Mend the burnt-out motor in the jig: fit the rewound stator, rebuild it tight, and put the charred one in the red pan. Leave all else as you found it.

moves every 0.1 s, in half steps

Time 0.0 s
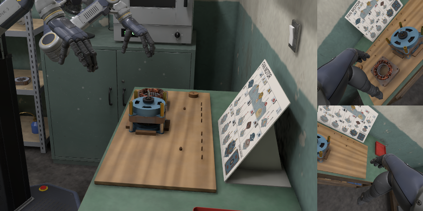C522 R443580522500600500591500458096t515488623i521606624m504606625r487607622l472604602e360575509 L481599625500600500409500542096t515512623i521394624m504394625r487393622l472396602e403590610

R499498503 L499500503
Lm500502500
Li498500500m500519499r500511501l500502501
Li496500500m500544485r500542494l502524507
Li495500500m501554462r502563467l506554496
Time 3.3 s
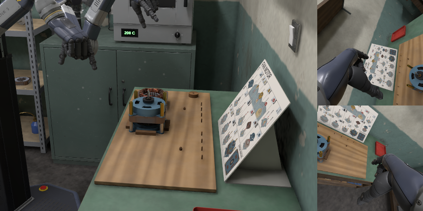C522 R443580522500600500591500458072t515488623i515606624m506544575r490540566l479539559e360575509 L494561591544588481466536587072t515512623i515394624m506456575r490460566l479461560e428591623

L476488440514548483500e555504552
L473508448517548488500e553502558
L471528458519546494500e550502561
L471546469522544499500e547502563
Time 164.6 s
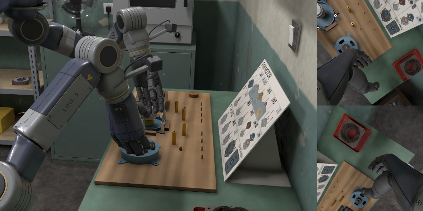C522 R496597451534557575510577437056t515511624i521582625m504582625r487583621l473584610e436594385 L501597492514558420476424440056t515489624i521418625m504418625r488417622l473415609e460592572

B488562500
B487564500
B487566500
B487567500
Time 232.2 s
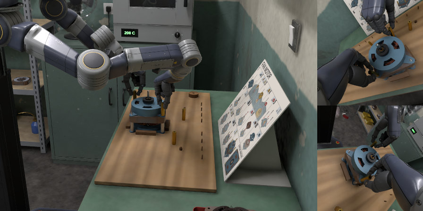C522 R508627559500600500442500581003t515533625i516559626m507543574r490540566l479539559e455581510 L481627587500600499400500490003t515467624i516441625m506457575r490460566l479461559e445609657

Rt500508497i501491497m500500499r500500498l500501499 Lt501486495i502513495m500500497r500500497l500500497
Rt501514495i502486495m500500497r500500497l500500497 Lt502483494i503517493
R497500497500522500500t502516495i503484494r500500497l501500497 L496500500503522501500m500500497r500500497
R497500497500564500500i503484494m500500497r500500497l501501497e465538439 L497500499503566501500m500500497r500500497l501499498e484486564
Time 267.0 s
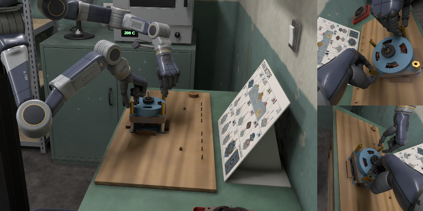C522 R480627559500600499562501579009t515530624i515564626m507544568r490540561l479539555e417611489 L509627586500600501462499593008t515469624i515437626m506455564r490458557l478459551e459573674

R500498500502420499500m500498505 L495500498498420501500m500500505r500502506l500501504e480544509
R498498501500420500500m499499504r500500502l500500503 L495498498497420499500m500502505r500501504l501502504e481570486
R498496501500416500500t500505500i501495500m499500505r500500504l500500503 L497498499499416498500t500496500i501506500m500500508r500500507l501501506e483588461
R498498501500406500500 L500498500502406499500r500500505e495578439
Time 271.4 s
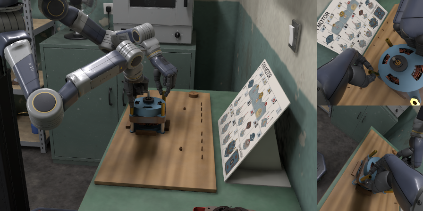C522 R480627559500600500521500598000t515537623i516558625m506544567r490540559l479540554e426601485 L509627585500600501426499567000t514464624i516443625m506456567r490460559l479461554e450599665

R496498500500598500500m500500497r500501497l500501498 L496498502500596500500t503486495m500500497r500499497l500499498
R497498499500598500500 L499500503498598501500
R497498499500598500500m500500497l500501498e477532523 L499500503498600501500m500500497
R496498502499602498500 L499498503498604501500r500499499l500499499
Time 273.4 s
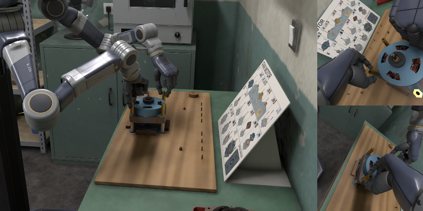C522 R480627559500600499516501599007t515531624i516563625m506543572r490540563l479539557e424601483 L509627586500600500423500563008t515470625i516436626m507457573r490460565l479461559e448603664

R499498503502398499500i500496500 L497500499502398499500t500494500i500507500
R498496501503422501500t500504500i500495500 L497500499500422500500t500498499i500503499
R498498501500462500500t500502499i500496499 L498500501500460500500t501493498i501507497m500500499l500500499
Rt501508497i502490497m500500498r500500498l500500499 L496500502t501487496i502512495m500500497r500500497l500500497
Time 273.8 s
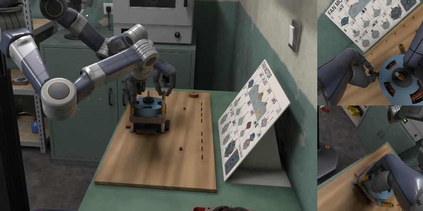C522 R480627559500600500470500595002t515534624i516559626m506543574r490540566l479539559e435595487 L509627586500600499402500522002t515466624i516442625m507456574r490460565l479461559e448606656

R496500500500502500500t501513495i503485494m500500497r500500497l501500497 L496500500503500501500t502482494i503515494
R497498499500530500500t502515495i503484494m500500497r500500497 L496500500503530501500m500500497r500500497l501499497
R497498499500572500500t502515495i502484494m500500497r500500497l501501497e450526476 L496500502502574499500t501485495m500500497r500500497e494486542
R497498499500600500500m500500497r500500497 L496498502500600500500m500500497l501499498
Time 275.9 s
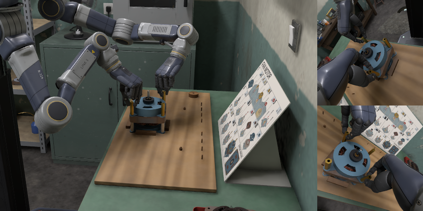C522 R480627559500600500598500479002t515535624i516558626m506545563r490543556l478542551e426614502 L509627586500600500567500574001t515465624i516442625m507455563r490457556l478458551e467582645

R497498499500498500500t500498500i500502500 L498500501500498500500t500502500i500497500
R497500499500478500500t500497500i500503500 L498500501500478500500t500502500i500497500
R498500501500436500500 L498500501500436500500e473536558
R498500501500406500500i499503500m500500502r500499501l500499501 L496500502500406500500t500502500m500500502r500501501l500501501
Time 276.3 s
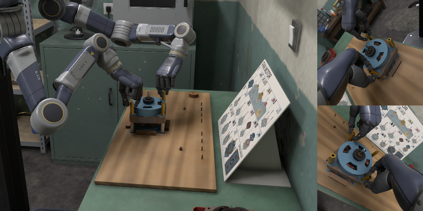C522 R480627559500600500600500502006t515532624i516562626m506545563r490543556l478542551e422613497 L509627586500600501548499588006t515467624i517438625m507455563r490457556l478458551e464586651

R496498502500394500500t500499500m500501504r500499502l500500503e465474430 L494498501500394500500t500502500i499499500m500501506r500503503l500500503
R497498499502392499500t500499500m500499506r500498506l500499504 L496498500499392498500t500502500i499499500r500502506l500501504
R499498498502396499500t500498500m500497506r500499504l501498506 L497498499499396498500i499499500m500502505l501503504e453540542
R502498499502400499500m500499506l501498503 L499498498498400501500t500501500i499499500m500502504r500500503l501502505
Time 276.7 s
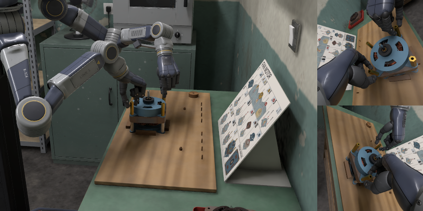C522 R480627559500600499568501573008t515531624i515564626m506543569r490541561l478540556e418606484 L509627586500600501471499596008t515469624i516437625m507457569r490460561l478460555e452598664

R502498499502400499500m500500505r500498503l500500502 L499500498498400501500r500500502
R500498500503400501500t500504500i501495500r500499505l501499502 L498500501500400500500t500496500i500503500m499499504r500500504l500500503
R498496501501398502500i501494500 L496498502500398500500t500495500i500504500
R499496503500404500500t500504500i501495500 L497498499500404500500t500495500i501504500
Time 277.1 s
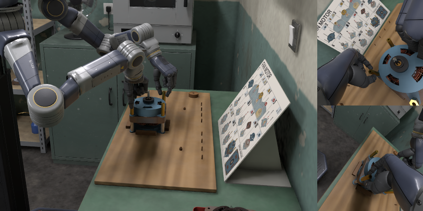C522 R480627559500600499499501600005t515533624i516561626m506543574r490540565l479539559e430597484 L509627586500600500413500549004t515467624i515439625m506457574r490460566l478461559e448604662

R499498503502438499500t500499500i500497499l500500501 L498498501502438499500t500499500i500501500e514502466
R498498501502476499500t501504499i501493498r500500499l500501500 L498500501502474499500t501495498i501505498m500499499r500500499l501500499
Rt501511496i502487495m500500497r500500497l500500498 L498500501502494499500t501489496i501511496m500500497r500500497l501500497
R497500499500508500500l501500497 L496500502503508501500t501484494i502514494m500500497
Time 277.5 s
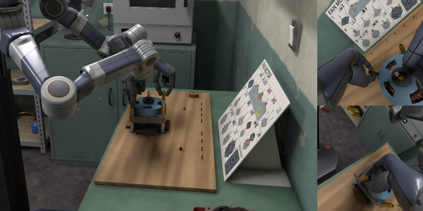C522 R480627560500600501470500596002t515534624i516558626m506543574r490540565l479539559e435594487 L509627586500600499402500522001t515465624i516441625m506456573r490460565l479461559e450605657

R497500499498546501500m500500497r500500497l501500497 L498500501503548501500m500500497r500500497l501500497
R497498499498586501500t502510497i502488496m500500497r500500497l501501497e442530471 L497500499501586502500t501486495i502514495m500500497r500500497
R497498497500602500500t502511497i502487495m500500497r500500497 L496498502500600500500m500500497r500500497l501499498
R497498497502602499500t502513496i502485494m500500497r500500497l500500498 L496500502498602501500m500500497r500500497l500500498
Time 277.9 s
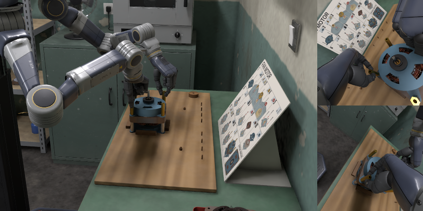C522 R480627559500600500514501599000t515535623i516558625m506544569r490540561l479540555e425599482 L509627586500600501421499561000t515464623i516442624m506456570r490460561l479461555e449602664

R496500500499600498500t502514495i503483493m500500497r500501497l500500498 L498500501498602501500m500500497r500500497l500500498
R496500500499600498500m500500497l500500498 L498498501498600501500
R496498500500604500500m500500497r500501498l500501498 L498500501498604501500m500500497r500499498l500499498
R496498500500608500500t503513496m500500497e514534548 L498500501498608501500
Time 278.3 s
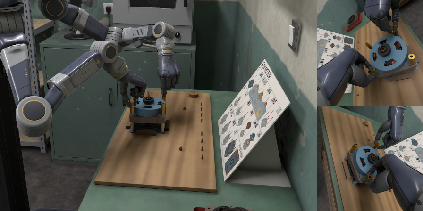C522 R480627559500600500584500554000t515536623i517558625m506544565r490541558l479540552e418608486 L509627586500600501496499600000t515463623i516442624m506456566r491460558l479460553e456594662

R496498502499610498500 L498498501500610500500
R496498502499610498500i502484494m500501499r499501499 L497498499500610500500t501487496i502513495m500500498l500499499
R496498502499582498500t501506498i500492497r500501500e544508562 L497498499498580501500t501494498i501507498m500500499e540444426
R496498502499536498500t500501500i500501500m500500501r500500501 L497498499498534501500t499500500i500499500m500500501l500500501
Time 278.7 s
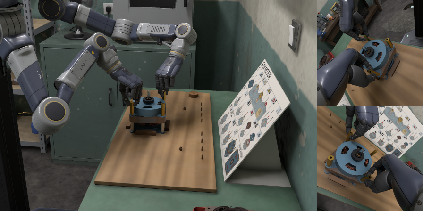C522 R480627559500600500598500482001t515535624i517557625m506545563r490541557l479541552e426613500 L509627586500600500564500577000t516464624i516442624m506456563r491459557l478459551e467582647

R496498502500506500500t500499500i500502500r500499500 Lt500501500i500498500l500501501
Rt500498500i500503500 L496500500502498499500t499502500i500498500
R498500501498470501500i500502500 L497500499502470499500
R498500501498428501500e465490443 L498500501500428500500
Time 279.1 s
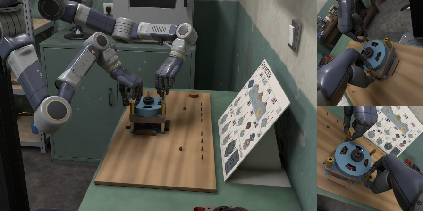C522 R480627559500600500599500488004t514533624i517561625m507544564r490541557l479541552e425612499 L509627586501600500560499580004t515467624i516440625m506456565r491459557l478460552e466583648

R497498499500402500500t500499500i499502500m500500502r500500502l500499502 L496498502500402500500
R496498500502392499500t501498500i499502500m500499506r500500504l501498503 L496498502500394500500t500501500m500500502r500500502l501500502
R498498501502392499500i499502500m500498505r500499504l500499505 L496498500500392500500e448546557
R500498500502394499500i499501500m500498504r500500505l500500503 L497498499497394499500t500501500e451550532
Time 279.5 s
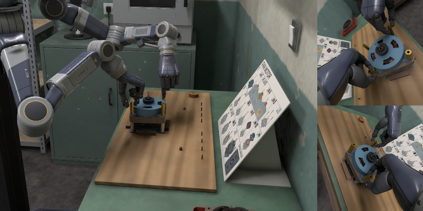C522 R480627559500600499579501562007t515531624i516563625m507543569r490540561l479539555e419606484 L509627586500600501486499599005t515467624i516439625m506456566r491459559l479460554e455594664

R502498499502396499500t500499501m500500502r500500504l500500502 L499498498497396499500e457554506
R502498499502398499500m500500502r500501503l500500502 L498498501500398500500t500501500i499500500m500500502r500501501l500501501
R500498500503398501500t500504500i500495500m500502504r500500503l500500503 L498500501500400500500t500496501i500503501m500500508r499500507l500501506
R499498503501398502500t500506500 L497500499500398500500t500496501
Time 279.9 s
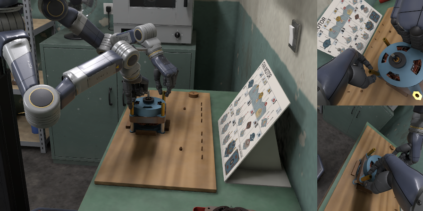C522 R480627559500600499512501599006t515531625i516563626m507542572r490540565l478539558e427597481 L509627586500600500420500560005t515467624i515439625m506457570r490460562l479461556e448604663

R499496503502414499500i500495500 L497500499500412500500t500498500i500502500
R498496501502452499500t500504499i500496499r500500499 L498498501502452499500t501495498i501506498m499500500r500500501l501500500
Rt501510496i502490496m500500497r500500497l501500498 Lt502489496i502511496m500500497r500500497l500500497
Rt502515494i503485494 L496500502t502484494i503514494l501500497
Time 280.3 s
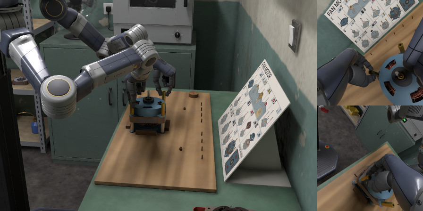C522 R480627559500600500472500596001t515535624i516559625m507544574r490540565l479539559e435593485 L509627586500600500403500524001t515465624i516442625m506456573r490460565l479461559e449606657

Rt502515494m500500497r500500497l501500497 Li502514494m500500497r500500497l501500497
Rt502516494i502485494m500500497r500500497 L496498500500500500500t501484494i502515494m500500497r500500497l501499497
R496498502500504500500t502515495m500500497r500500497l501500498 L497498499500502500500m500500497
R496498502500536500500m500500497r500500497l500500498 L498498501501536502500m500500497r500500497l500500498
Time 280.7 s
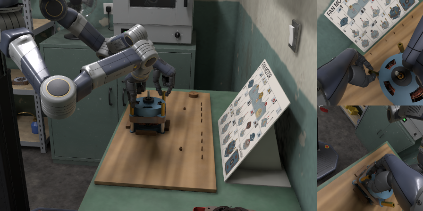C522 R480627559500600500473500596000t515536624i516558625m507544569r491540561l479539556e435593485 L509627586500600500403500524000t515464624i516442625m506456569r490460561l479460555e449606657

R497498499500578500500m500500497r500500497l500500498e448524470 L496498502501578502500m500500497r500499497l500500498e495482544
R497498499499598498500 L496498502500598500500
R497498499499600498500m500500497r499501498l500501498 L496500502500600500500t502485495m500500497r500499498l500499498
R497498499500600500500 L498500501498600501500
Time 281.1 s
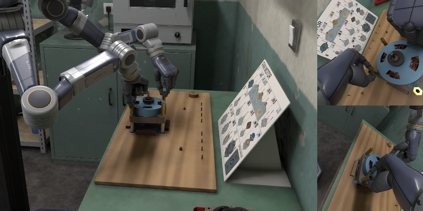C522 R480627559500600500538500592000t515536624i516558625m507544566r490540558l479540553e423599480 L509627586500600501439499579000t515464624i516442625m506456566r490459558l479460553e449601664

R496498500500602500500m500500497r500501498l500501498 L498498501498604501500m500500497r500499498
R496498502500606500500 L498498501498606501500
R498498501499608498500 L498500501498608501500m500499498r500499499l500499499
R498498501499610498500m500501499r499502499l500501499 L498498501498610501500
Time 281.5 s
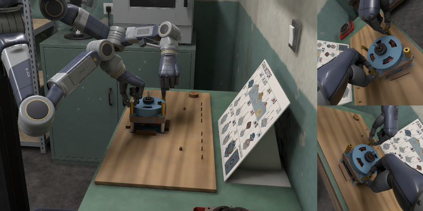C522 R480627559500600500593500537000t515536624i516558625m507544563r490541557l478541552e420608487 L509627586500600501514499599000t515464624i516442625m506455563r490458556l478459551e458592659

R496498502499610498500e551522578 L498498501500612500500e561428415
R496498502497584499500t501508498i501492498r500501500 L497498499500586500500t500492498i501508498
R498498501498540501500t501500500i500499500m500499501r501499500l500499501 L497498499500538500500t500501500i500501500m500501500
R497498499498508501500t500499500i500502500 Lt500501500i500499500
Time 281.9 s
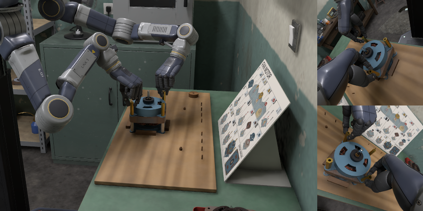C522 R480627559500600501598500479002t515535624i516559625m507545563r490542556l478541551e427611499 L509627586500600500567500574002t516465624i516442625m506455562r490458556l478458551e467582646

Rt501498500i500503500r500499500 L496500502500498500500t500502500i500497500
R498500501498474501500t500498500 L498500501500474500500t500502500
R498500501498432501500e467488444 L498500501502432499500
R497500499500404500500t500498500m500500502r500500503l501500502 L496500502502404499500t500502500m500500502r500501502l500501501
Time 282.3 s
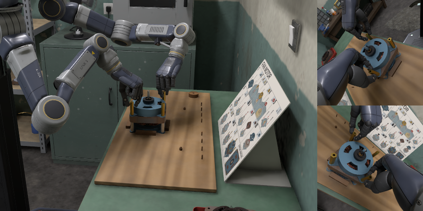C522 R480627559500600500600500503005t515533624i516562625m507544564r490541556l478541552e424610494 L509628586500600501547499588006t516468624i516439625m506456563r490458556l478458551e464586652

R496498500500394500500t500498500i499501500m500500504r500499503 L496498500500394500500i500498500m500501505l501502503e444554572
R498498501502392499500t500498500i499502500r500499507l501499505 L496498500498392501500m500501503r500503503l501502503
R500498500502392499500m499499507l500499503 L496498500497394499500t499501500i499499500m500500507r500501506l501501505e446556532
R502498499502394499500t500499500l500500503 L497498499499394498500e454556505
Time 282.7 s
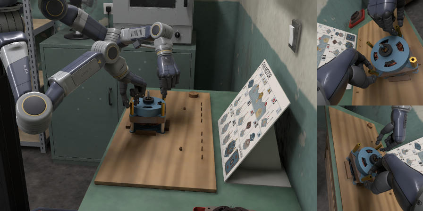C522 R480627559500600499566501575008t515531624i515564625m507543569r491540563l479540556e420601480 L508627586500600501468499595007t515469624i516437625m507457568r490460561l479461555e452598664

R502498499502396499500m499500505r500500502l500500502 L500498500500394500500t500501500r500500503l500500503
R500498500503396501500t500505500i500495500m500501503r500500502l500499503 L500500500500396500500t500495500i500505500m500500504r500500503l500500503
R499498503501394502500t500504500 L497500499500396500500t500495500
R499496503502410499500t500504500i500494500 L497498499500410500500t500495500i501505500
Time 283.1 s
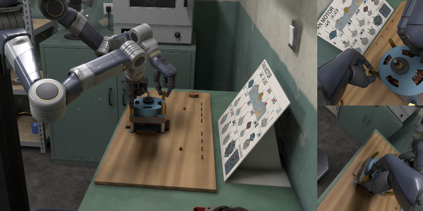C522 R480627559500600499493501600004t515533624i515561626m506544574r491540566l478539559e432593482 L509627586500600500410500543003t515466624i515440626m507457574r490460565l479461559e447606659

R498496501502450499500i501497499 L498500501502450499500t501496498i501505498
R496498502500484500500t501508497i501491496m500500498r499501498l501501498 L496500502502484499500t501489496i502511496m500500497r500500498l500500498
Rt502514495i503486494m500500497r500500497 Lt502483494i503515494r500500497
R497500499500518500500t502515494i503486494m500500497r500500497l501501497 L496500502501518502500t501485495m500500497l501500497
